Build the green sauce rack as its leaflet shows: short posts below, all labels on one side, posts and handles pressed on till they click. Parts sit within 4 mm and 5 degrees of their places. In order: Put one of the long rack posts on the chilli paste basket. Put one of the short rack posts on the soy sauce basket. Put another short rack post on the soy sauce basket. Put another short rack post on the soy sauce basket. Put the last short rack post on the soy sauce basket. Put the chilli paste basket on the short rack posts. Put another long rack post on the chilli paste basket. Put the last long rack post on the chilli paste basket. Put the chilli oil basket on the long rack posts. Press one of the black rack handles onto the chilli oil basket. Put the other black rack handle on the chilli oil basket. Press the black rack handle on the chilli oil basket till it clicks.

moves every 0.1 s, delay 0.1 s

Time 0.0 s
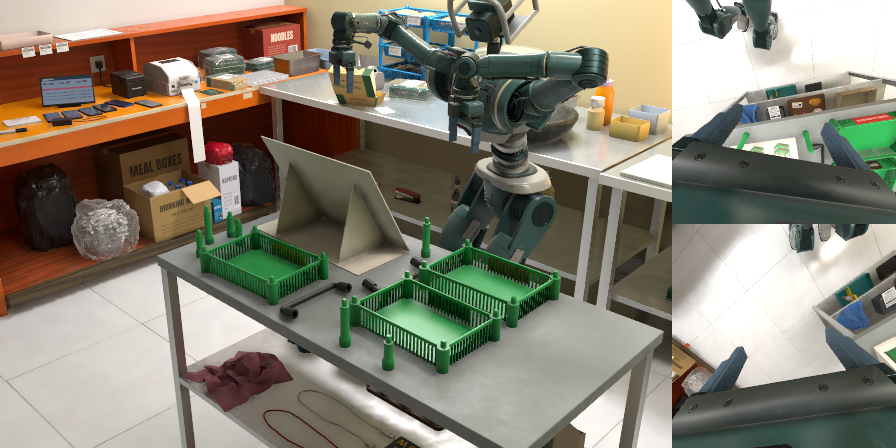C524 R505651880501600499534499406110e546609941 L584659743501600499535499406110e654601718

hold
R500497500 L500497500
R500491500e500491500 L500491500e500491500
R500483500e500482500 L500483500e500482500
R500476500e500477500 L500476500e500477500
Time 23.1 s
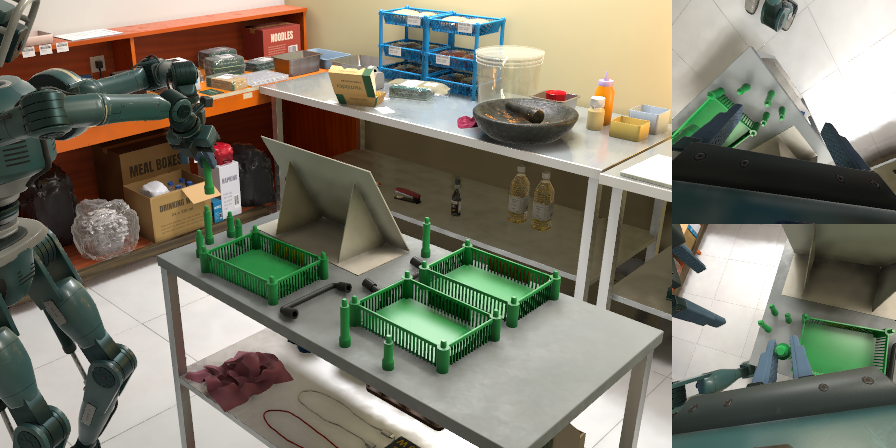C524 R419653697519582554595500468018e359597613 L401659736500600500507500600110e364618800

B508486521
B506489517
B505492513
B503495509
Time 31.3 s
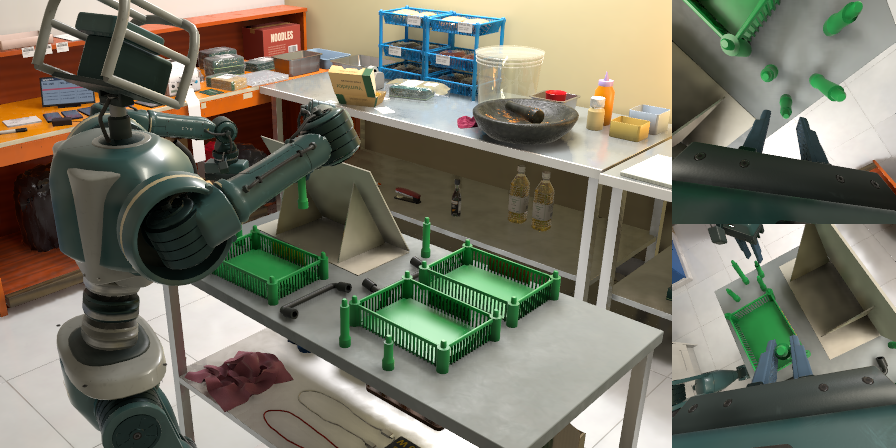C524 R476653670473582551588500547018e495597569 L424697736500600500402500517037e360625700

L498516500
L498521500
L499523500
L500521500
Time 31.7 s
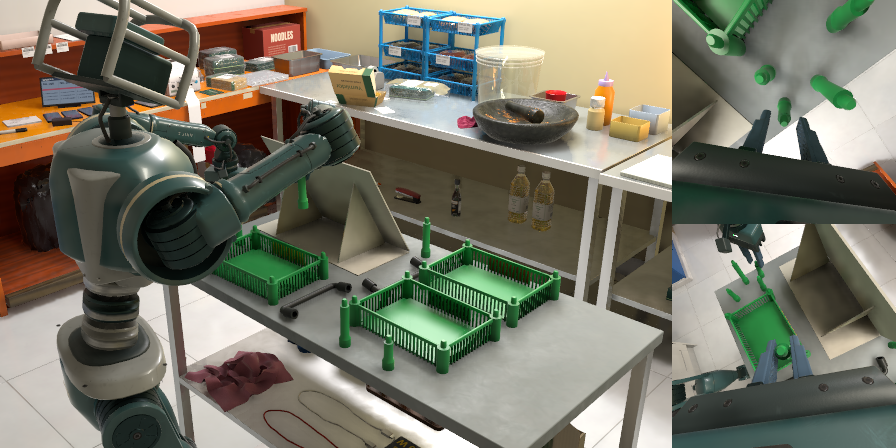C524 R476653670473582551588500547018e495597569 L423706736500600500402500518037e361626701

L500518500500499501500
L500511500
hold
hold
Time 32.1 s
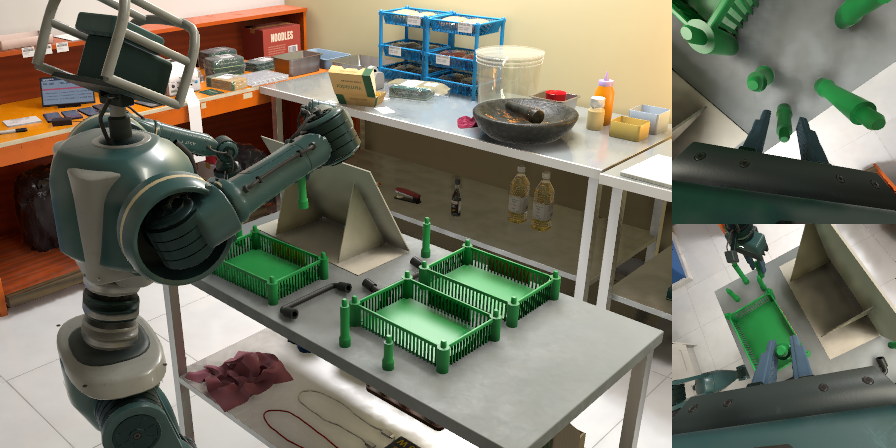C524 R476653670473582551588500547018e495597569 L423710736499600500401499517037e363628701

L500499500500500500463
hold
hold
hold
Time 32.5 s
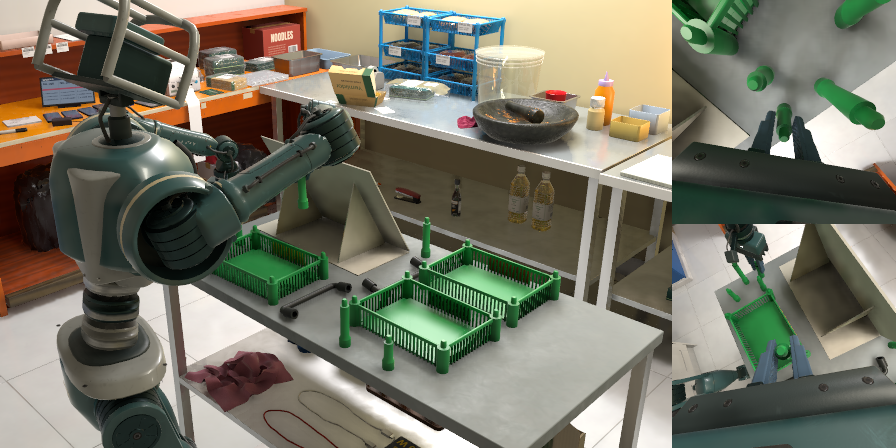C524 R476653670473582551588500547018e495597569 L423710736499600500401499517018e363628701

hold
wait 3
R498487496 L500487500
R496473492 L500472500
R495459488 L500457500
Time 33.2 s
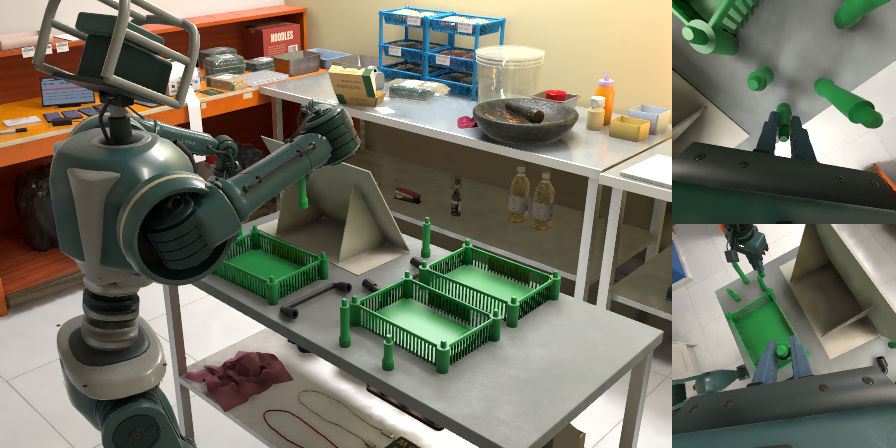C524 R475647668474582551589499547018e495594567 L423704736499600500401499517018e361626701

R493453486 L501451497500500500500
R493448486 L508453487
R492449486 L517463475
R493449486 L525479463500501500500
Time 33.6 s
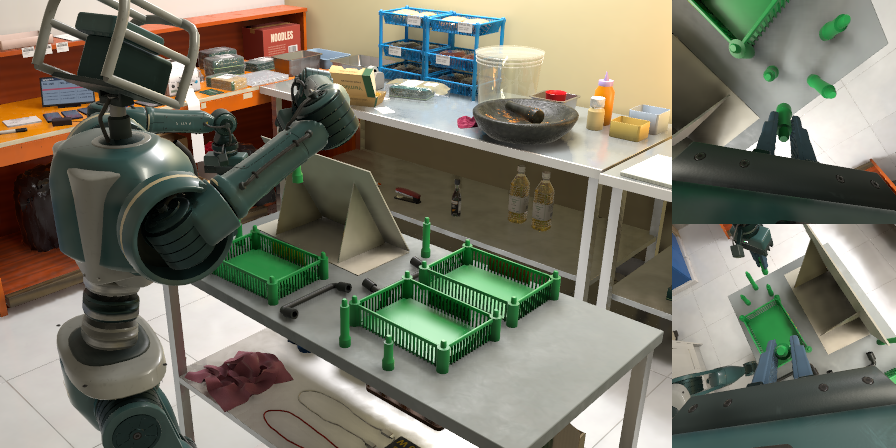C524 R473626662474582551588499547018e494583561 L427686731499600500401499516018e359623700

R493449486e490477488 L530493456
R493448486e488477489 L532499453
R493448486e488480491 L532500453e524498505
R493449486e487482493 L532500452
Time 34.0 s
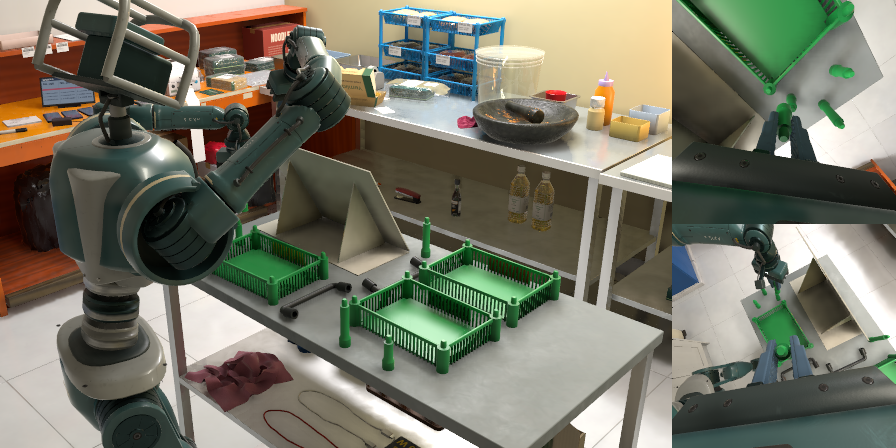C524 R470607657474582551588499547018e489574556 L438684714499600501402499517018e366623702

R493449486e486482494 L533500452499500500500
R492449486 L532500453
R493452486 L532500453
R494466488 L531501453
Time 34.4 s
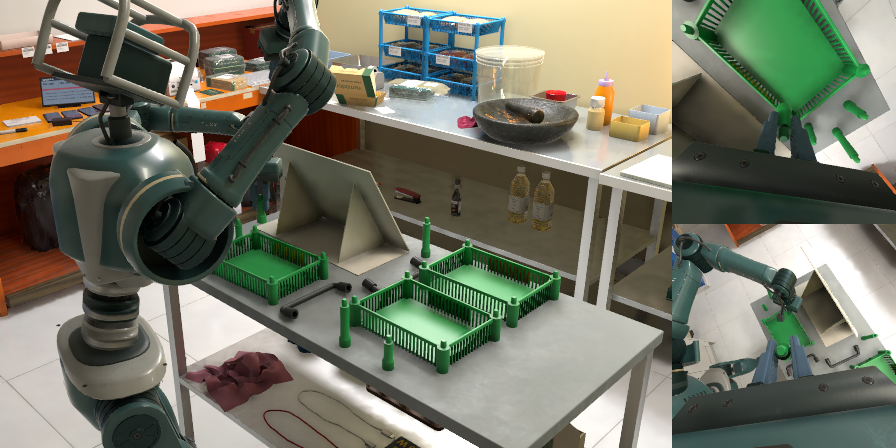C524 R467585651474582551588499547018e483567554 L452684694499600501401499517018e380623703

R495482490 L532500453
R497494495 L532500453
R499499498500500501500 L532500453e546498491
L532500453
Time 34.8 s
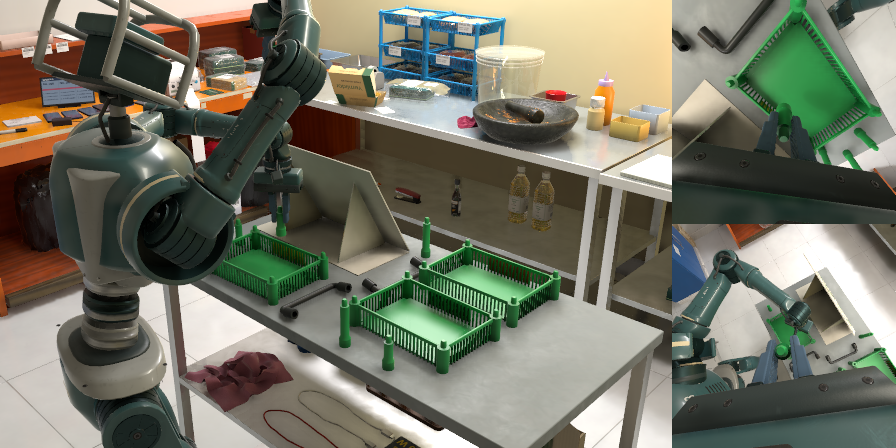C524 R466578647473582551588499547018e481565553 L468684671499600501401499517018e399624701

L532499454
L532500453499500500500
L532500453
R501500500 L532500452
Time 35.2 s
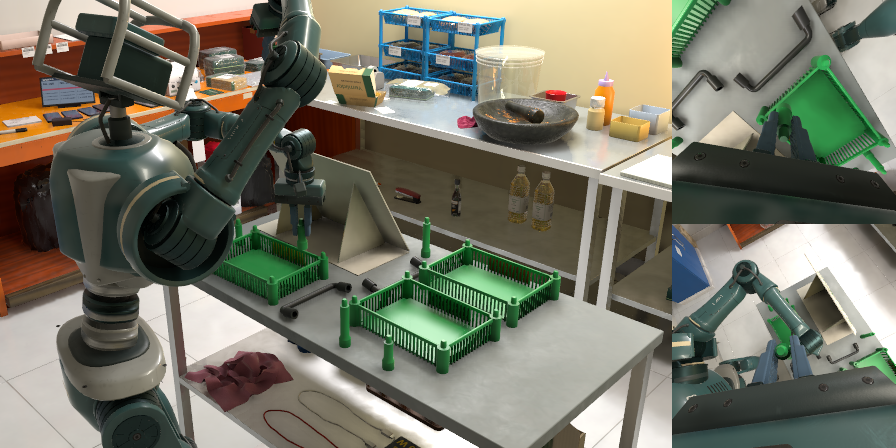C524 R465578647473582551588500547018e481566553 L480684654499600500401499517018e419624693

L532500452
L533500453
L532500454
L531503454
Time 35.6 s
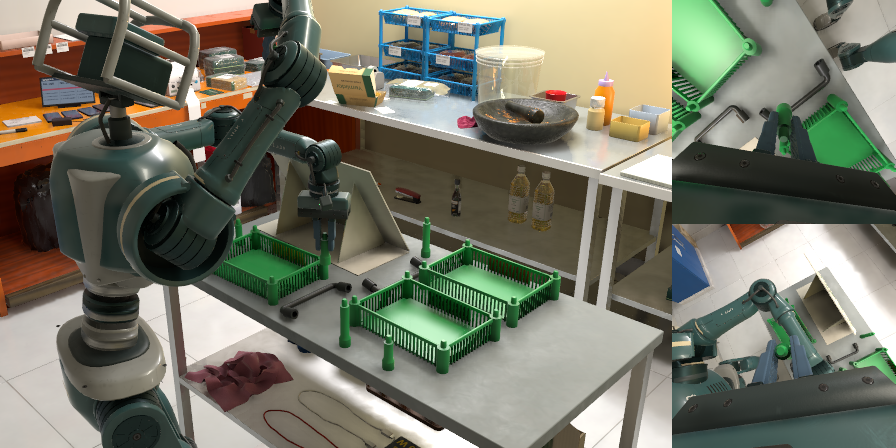C524 R466578647473582551588500547018e481566553 L496684632499600500401499517018e437625678

L529507458
L523512468
L515514480
L508511489
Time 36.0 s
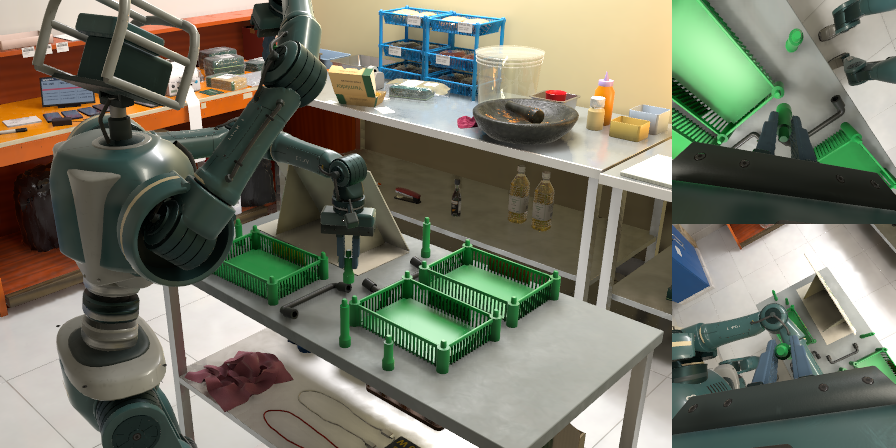C524 R466578647473582551588500547018e481566553 L506688617499600500401499517018e447628664

L504507495
hold
hold
hold
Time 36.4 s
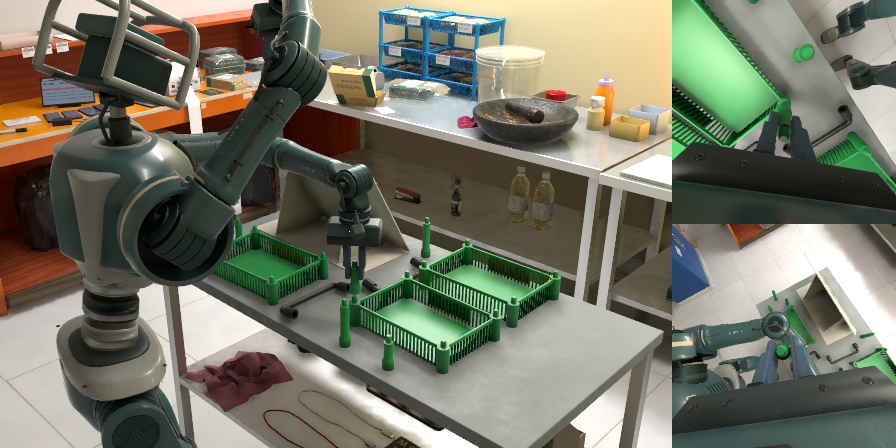C524 R466578647473582551588500547018e481566553 L507690616500600500402500517018e448629662

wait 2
L500501500
L500503500
L500505500
L499506500501500500500
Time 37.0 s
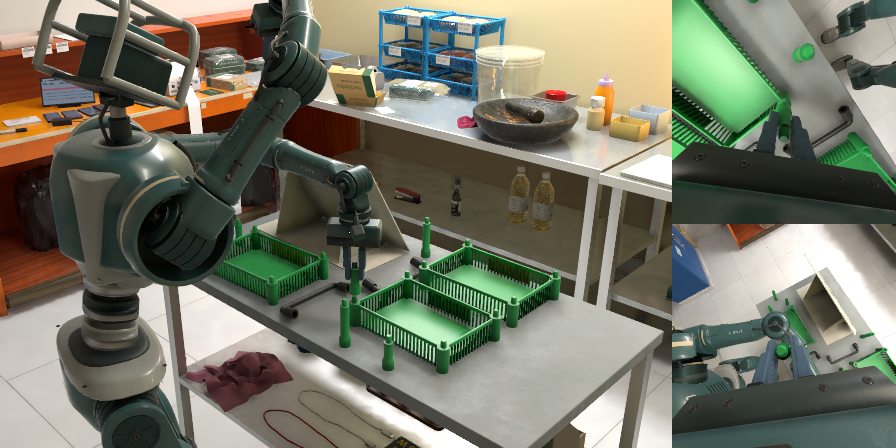C524 R466578647473582551588500547018e482566553 L507691616500600500402500517018e448629662

L499506500
L500505500
L500505500
L500505500
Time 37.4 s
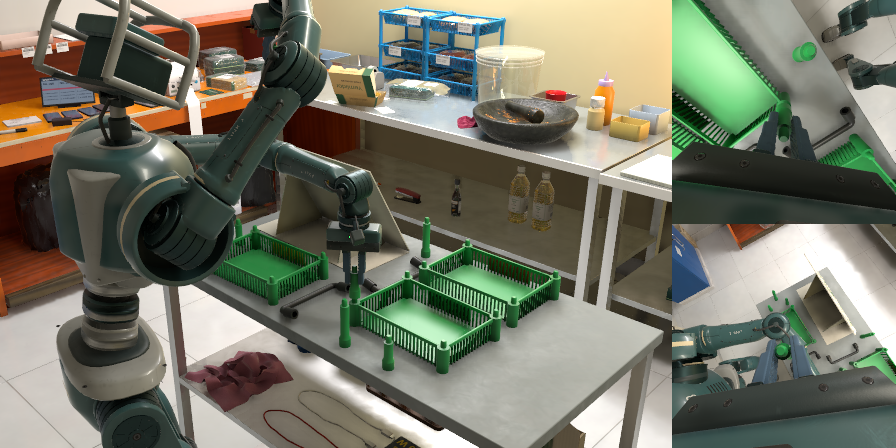C524 R466578647473582551588500547018e482566553 L507693616500600501401500517018e448630662

L500506500
L500506500
L500505500
L500505500
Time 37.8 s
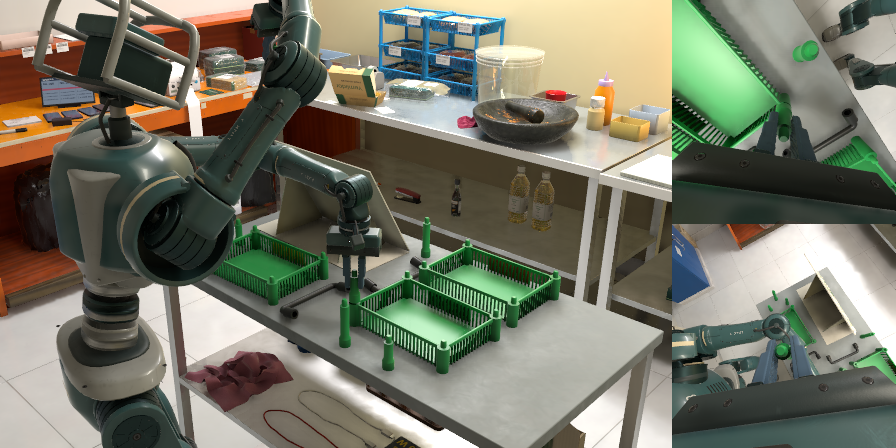C524 R466578647473582551588500547018e481566553 L507696616500600501402500517018e448632662

L500505500
L500506500
L500509500
L500511500
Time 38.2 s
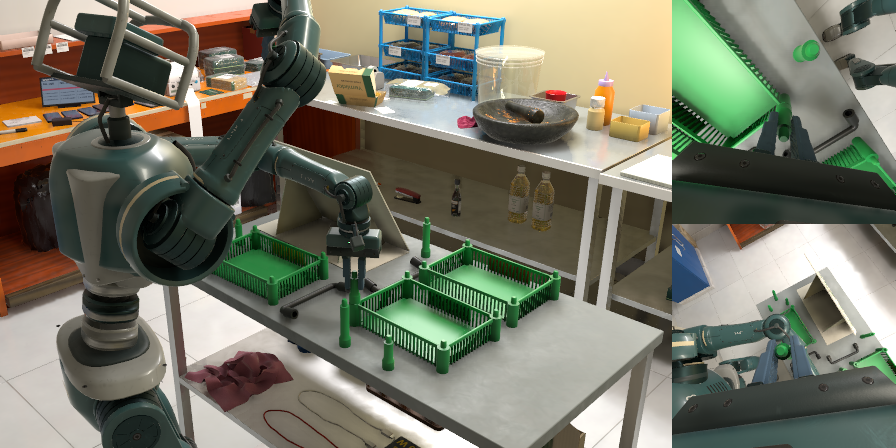C524 R465578647473582551588500547018e482566553 L507696616500600501402500517018e448632662

L500513500
L501500500
hold
hold
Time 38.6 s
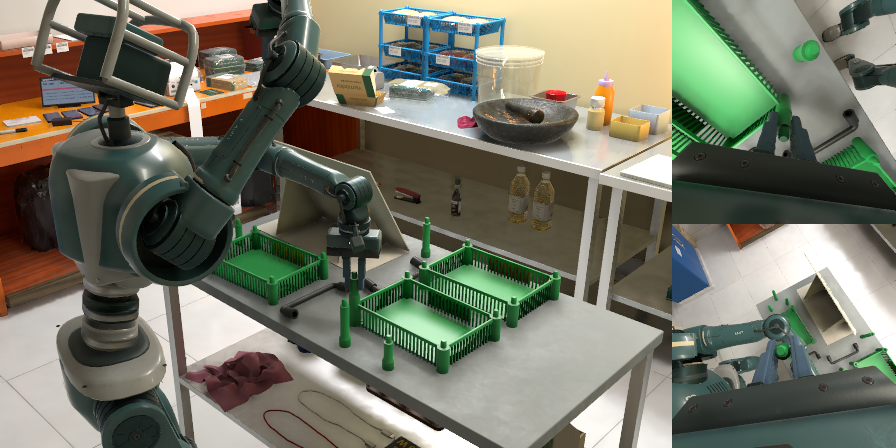C524 R466578647473582551588500547018e482566553 L507696616500600501402500517018e448632662

hold
hold
hold
L499500500500500500519
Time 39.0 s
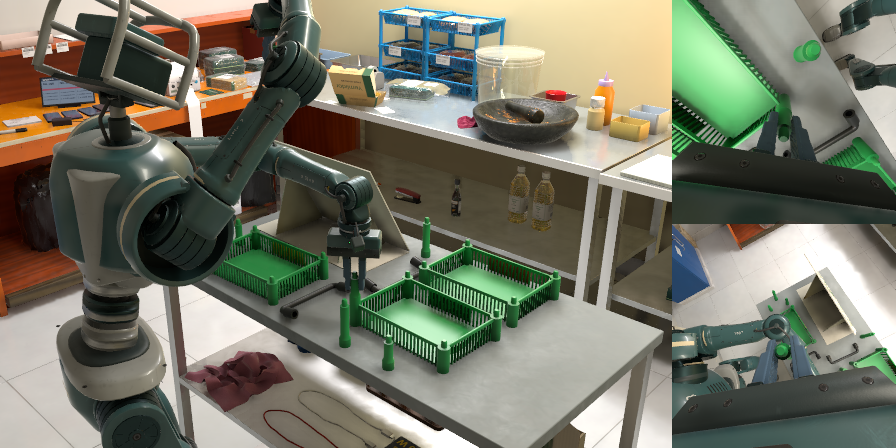C524 R466578647473582551588500547018e481566553 L507696616500600501402500517018e448632662

hold
hold
hold
hold
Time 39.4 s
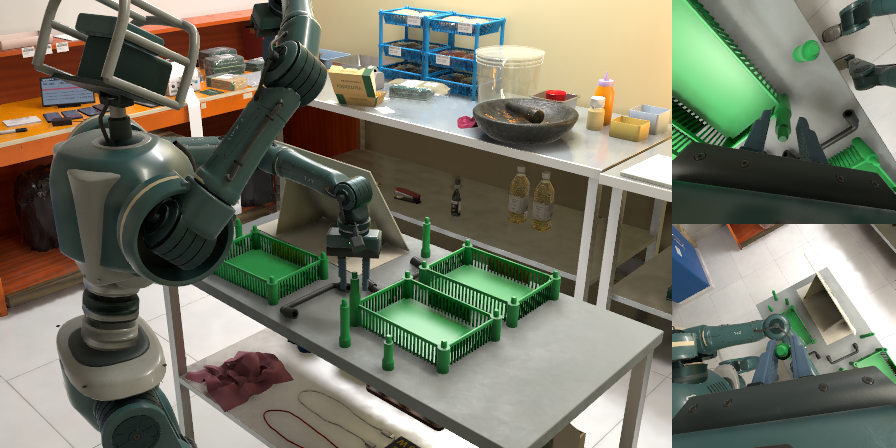C524 R466578647473582551588500547018e481566553 L506696616500600501401500517037e448632662

hold
L500494500
L500481500
L496469504499499500500
L487464512498495499500
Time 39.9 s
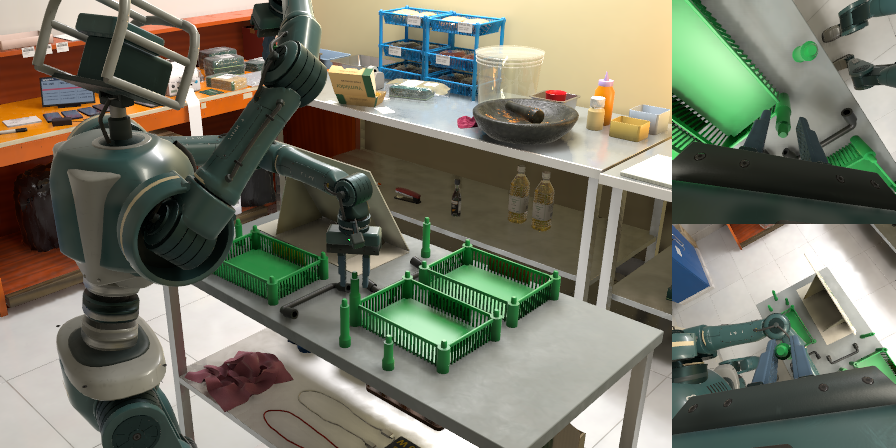C524 R466578647473582551588500547018e482566553 L506691616500600501401500517037e448628663

L476469521496490498500
L467480530495486497500
L462488534494484496500
L460491536494483496500
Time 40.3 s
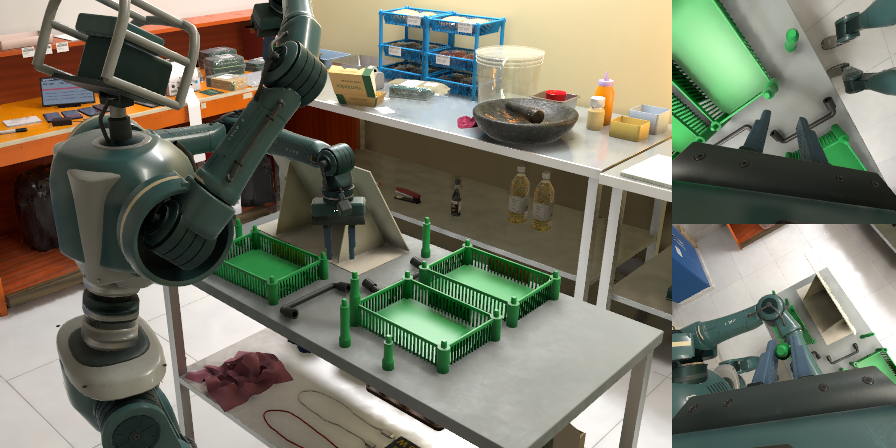C524 R466578647473582551588500547018e482566553 L493679628506600494400506498037e434625681

L460492535494483496500
L459494536494483497500
L459497537493483497500
L459499537493483496500
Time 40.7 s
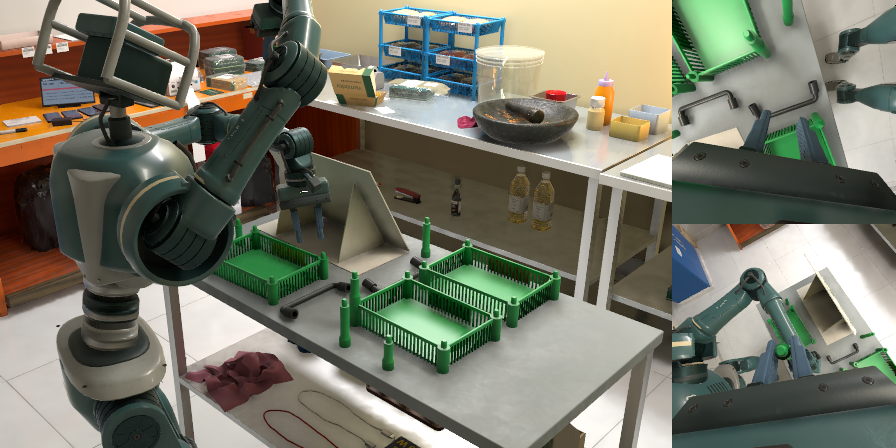C524 R466578647473582551588500547018e482566553 L478677641513598489403510476037e410626697

L459500536493483496500
L460500536494483496500
L460500537494483497500
L460499537494484497500
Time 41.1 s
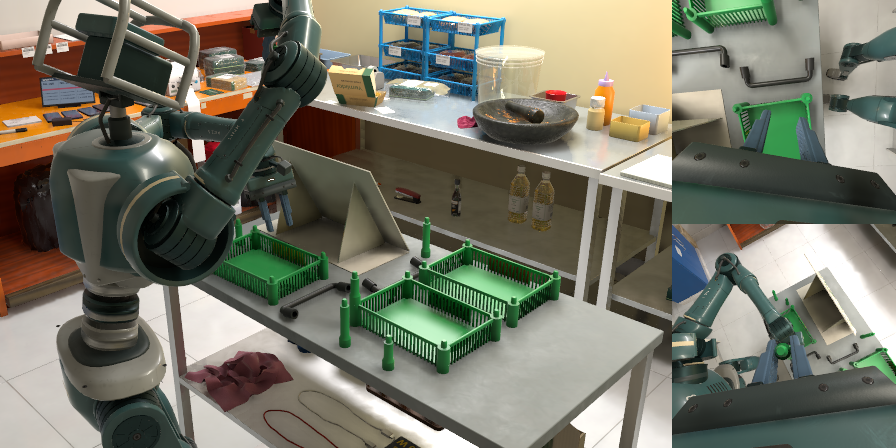C524 R466578647473582551588500547018e482566553 L461676656524596484414513451037e379627703

L460499537494484496500
L460500537494483496500
L460500537494483496500
L461499538494483496500
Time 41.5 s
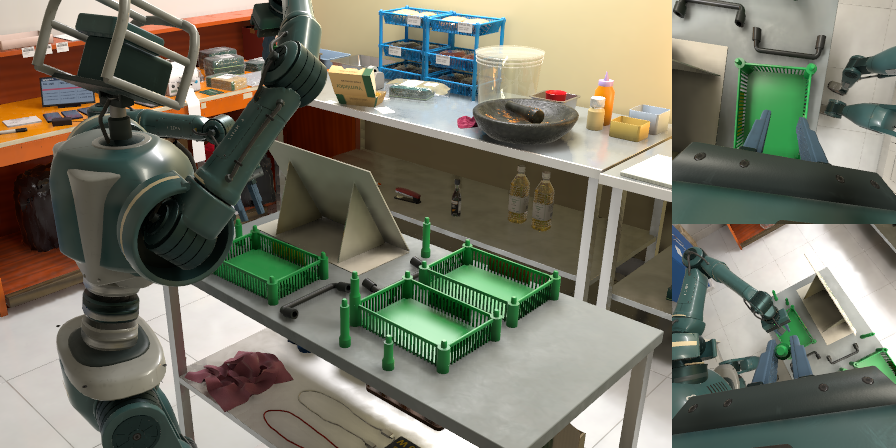C524 R466578647473582551588500547018e482566553 L443676672533593482429512431037e348623696

L461501538494483496500e445490469
L461505538493483496500
L462512536493482495500
L465522534493482496500
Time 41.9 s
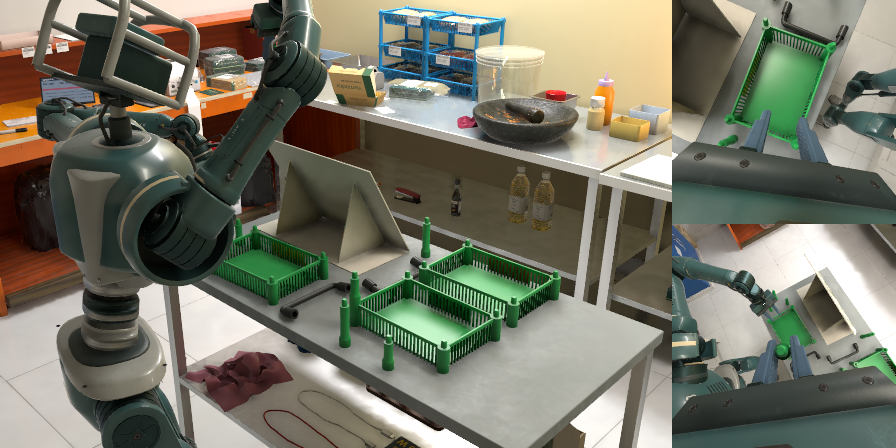C524 R466578647473582551588500547018e482566553 L424678689546587483453508412037e327619682

L469530531494482496500
L473536528494483496500
L477535522495486497500
L484527516497490498500
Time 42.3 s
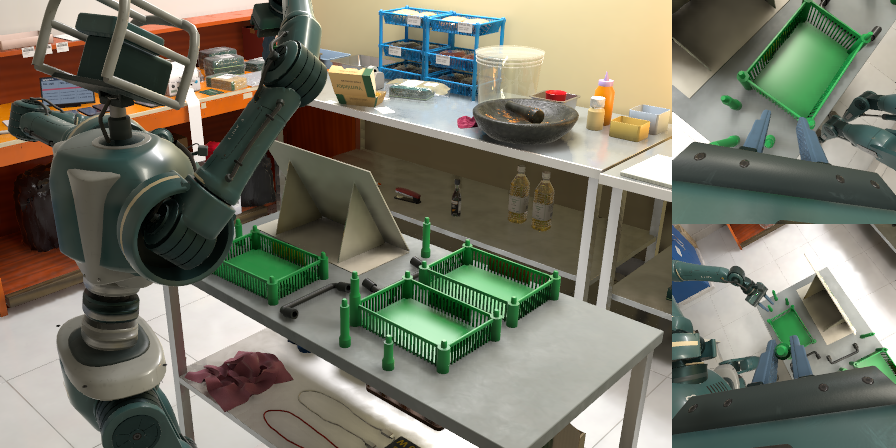C524 R466578647473582551588500547018e482566553 L413692701554583488475502403037e321617676

L490517510498493498500
L495509506499496499500e499505499
L497505503499498500500
hold
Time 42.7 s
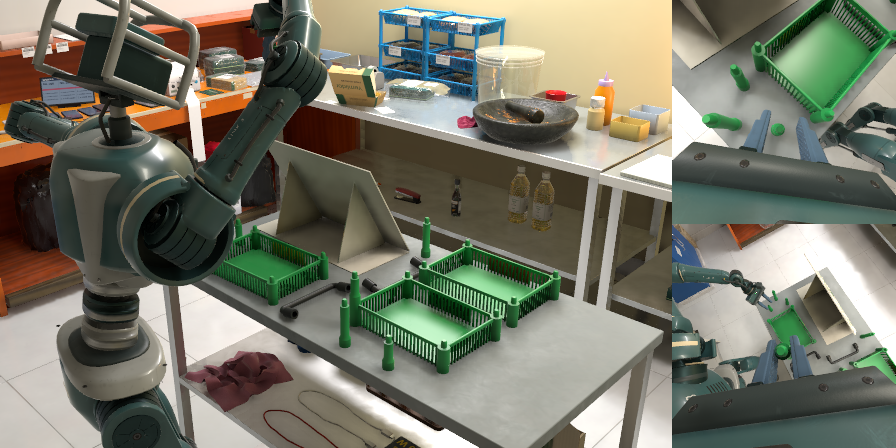C524 R466578647473582551588500547018e482566553 L410697704556582490482500402037e321618675

hold
hold
L499508500
L499517501
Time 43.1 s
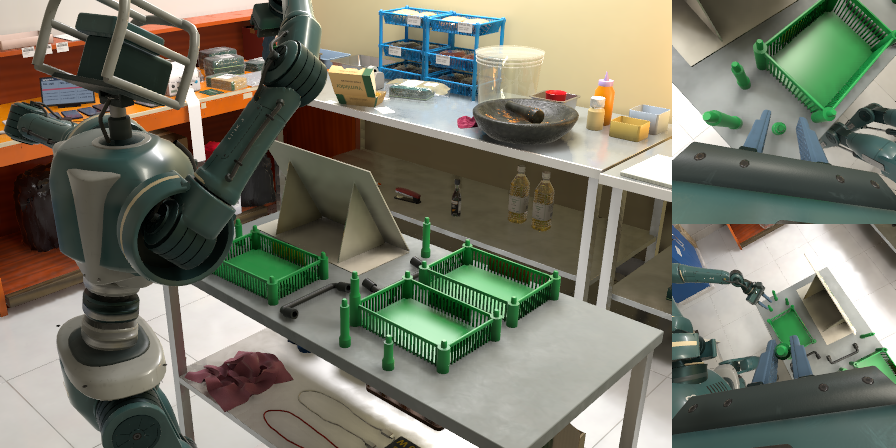C524 R466578647473582551588500547018e482566553 L409698704556582489482500402037e321618676

L499522501
L500523501
L500522501
L500518500
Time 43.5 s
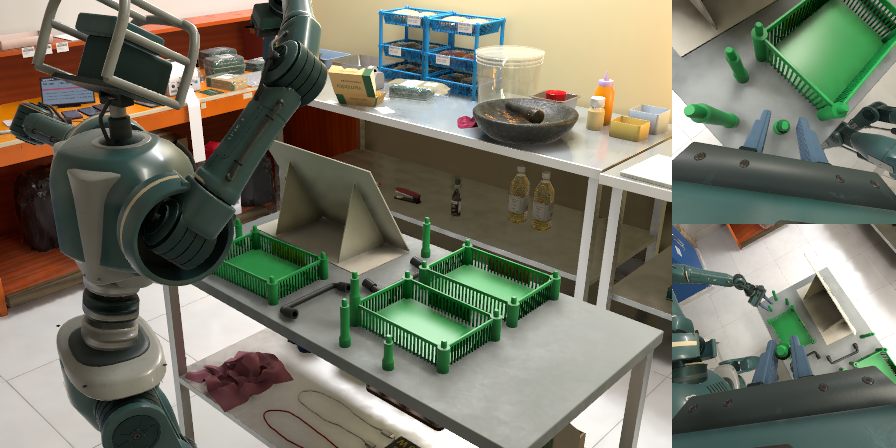C524 R466578647473582551588500547018e482566553 L409707704556582489482499402037e325620680

L499510500501500501500
hold
L500500500
L500500500500500500463
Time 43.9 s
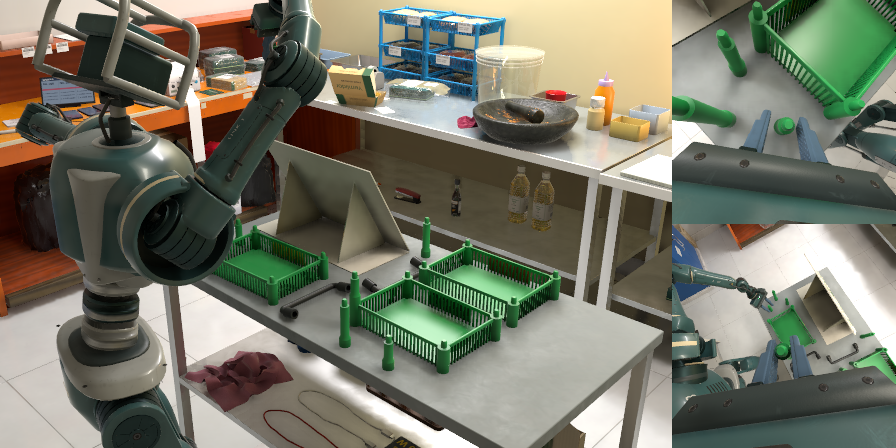C524 R466578647473582551588500547018e482566553 L409711704556583490482500402037e326620681

hold
hold
hold
hold
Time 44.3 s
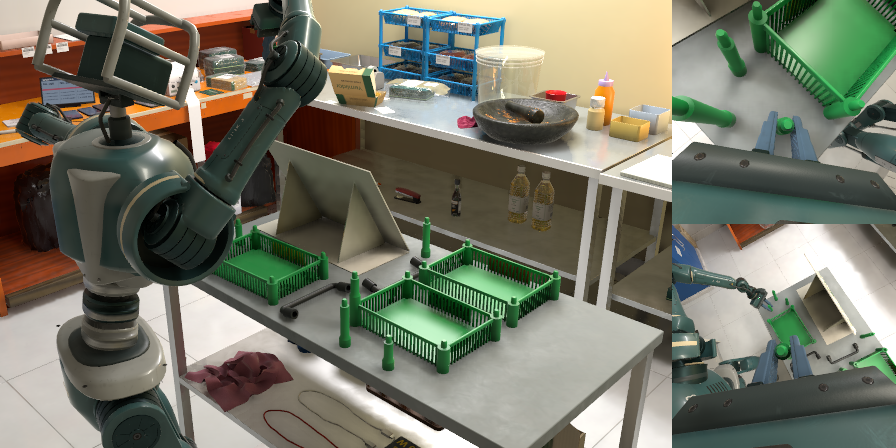C524 R466578647473582551588500547018e482566553 L409711704556583490482500402018e326620681

hold
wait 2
L502487499
L505473497
L515464492e492495492
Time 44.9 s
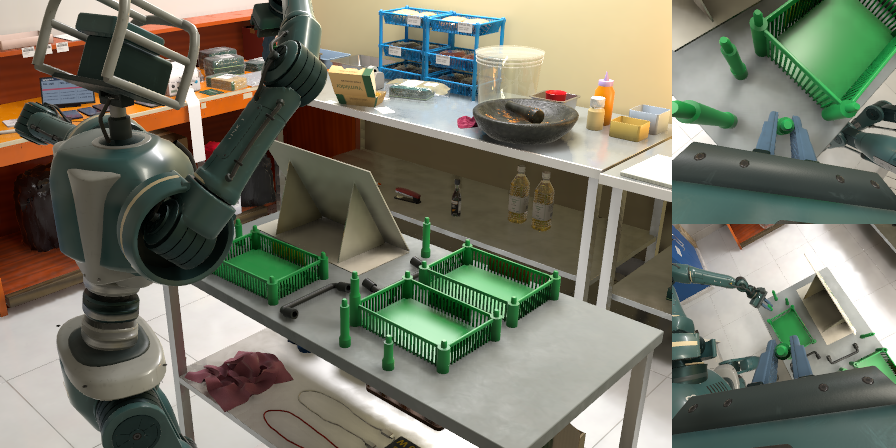C524 R466578647473582551588500547018e482566553 L410703703555583490482500402018e324619679

L527461487
L536462483
L541466480
L545474478499500499500
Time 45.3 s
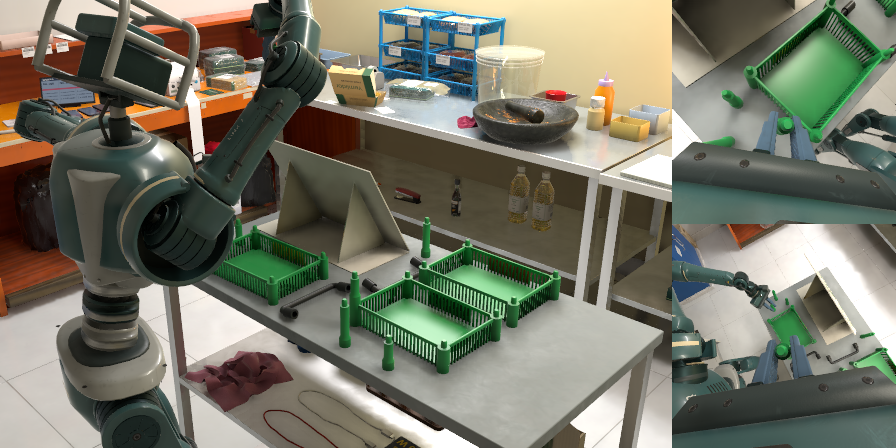C524 R466578647473582551588500547018e481566553 L426688696555583490482500402018e326618681

L548482477
L551491476
L552497476
L551499476
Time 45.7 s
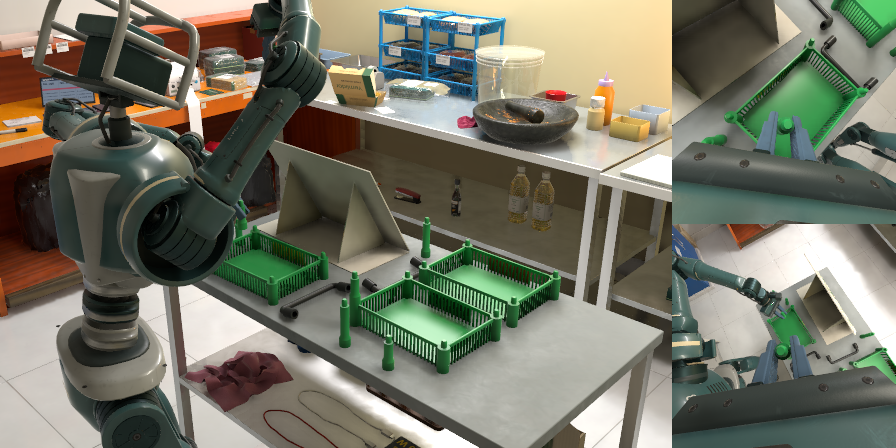C524 R466578647473582551588500547018e481566553 L445685688556582490482500402018e341622693

L551499476
L551500476499500500500e554511520
L552500476e559510515
L552499476e560509510
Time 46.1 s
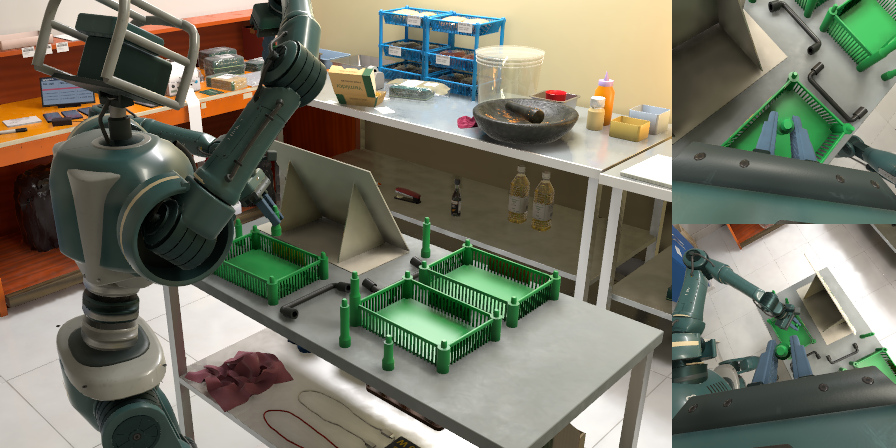C524 R466578647473582551588500547018e481565553 L468685678556582489482499402018e365627702

L551500476e559509505
L551499476e559507500
L551500476e556507496
L551500476e556506491
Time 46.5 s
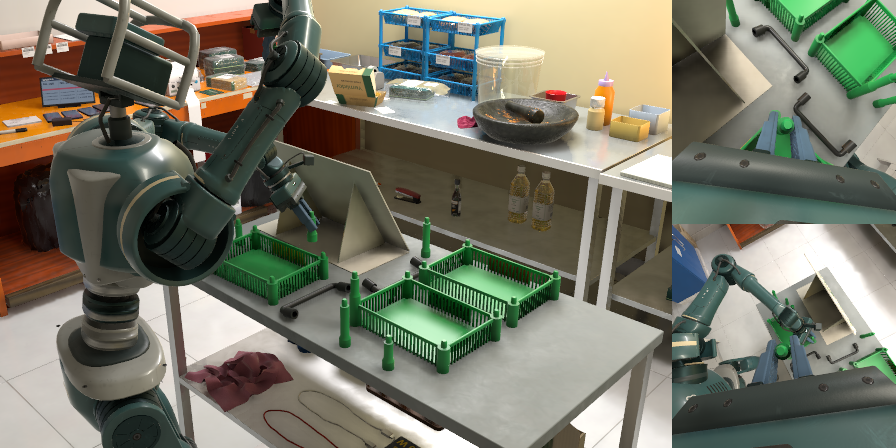C524 R466578647473582551588500547018e482566553 L493685666556582490482500402018e390631702

L552500476e555504487
L552499476
L551500476
L551499477
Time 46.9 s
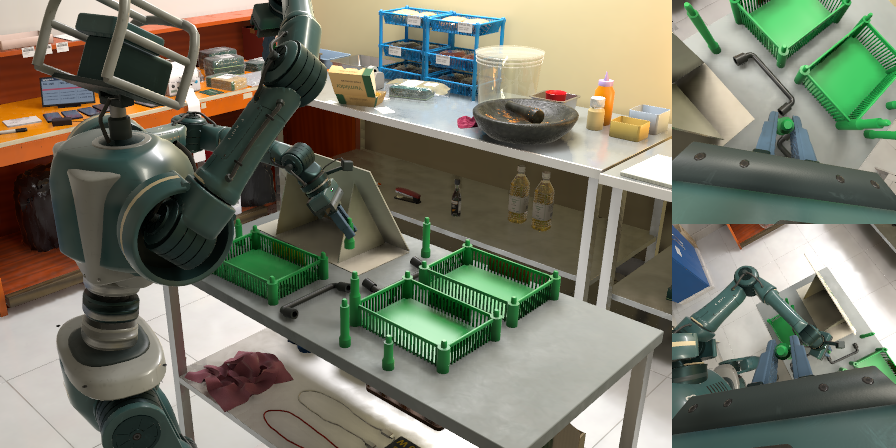C524 R466578647473582551588500547018e482566553 L515685656556583490482500402018e414633695

L551500477
L551503477
L547507479
L535511485
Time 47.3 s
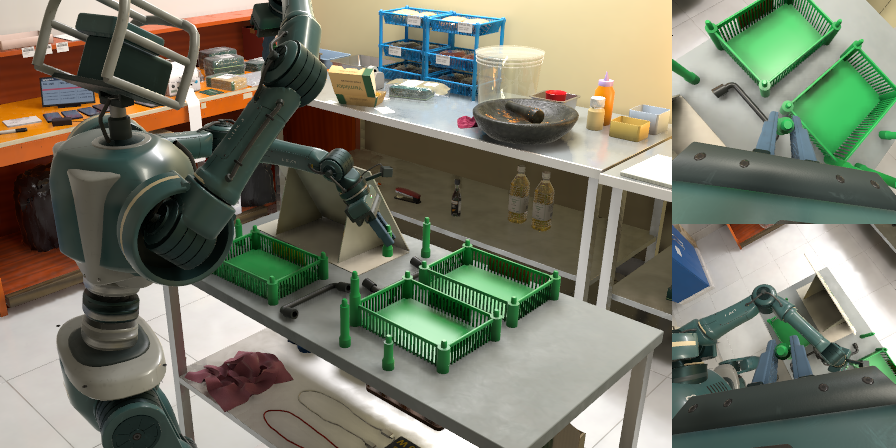C524 R466578647473582551588500547018e482566553 L535687647556582490482500402018e433634681

L523513491
L512511496
L506508498
hold
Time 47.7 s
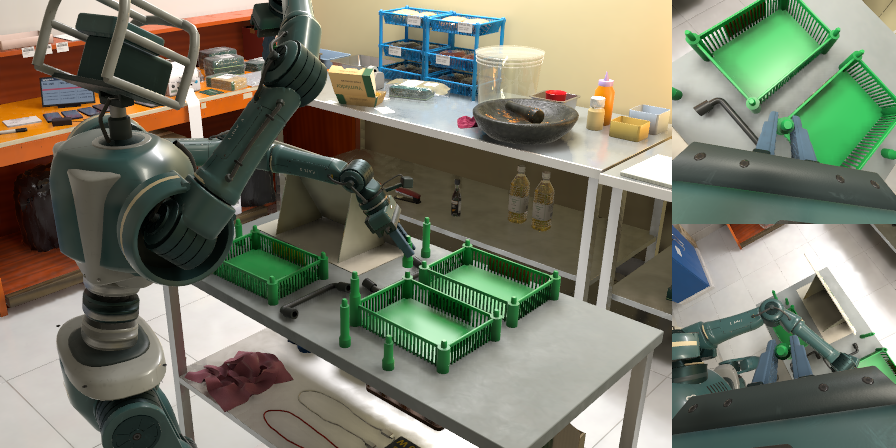C524 R466578647473582551588500547018e482566553 L540691644556582490482500402018e439637675

hold
L500500501
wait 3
L500501500
L499503500
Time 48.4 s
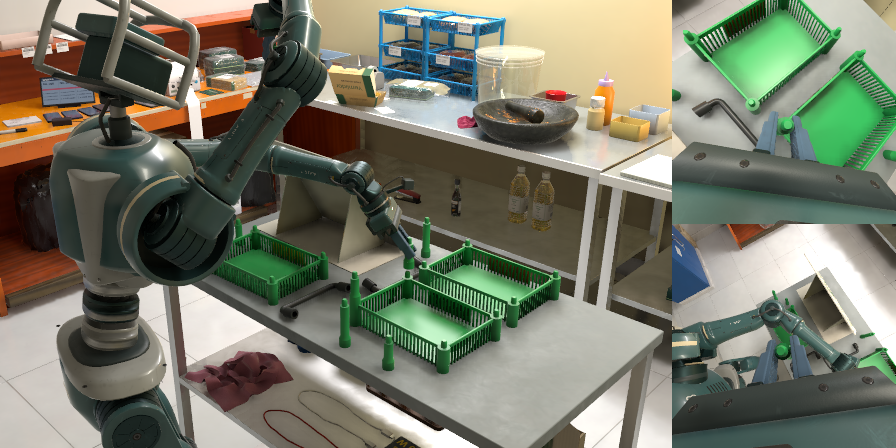C524 R466578647473582551588500547018e482566553 L540691645556582490482500402018e439637674

L499505500501500500500
L499506500
L500506500
L500506500
